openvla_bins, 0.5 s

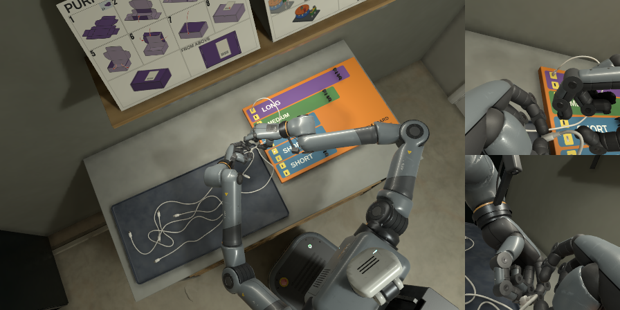R 81 -36 1425, -40 47 79, -90 -35 -25, 11, tips 17 27 108, 26 65 109, 6 44 75, -13 40 67. L 71 -10 1453, 86 -3 52, 40 68 -62, 0, tips 17 -36 106, 25 -55 110, 6 -45 64, -14 -43 57. Base. Camera 1508, -5 -29 -96

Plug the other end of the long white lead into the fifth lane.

134 124 118 93 158 184 30 128 128 128 128 128 128 128 128 128 128 128 128 128 128 128 128 128 128 0 128 129 129 128 128 128 128 128 128 128 128 128 128 128 128
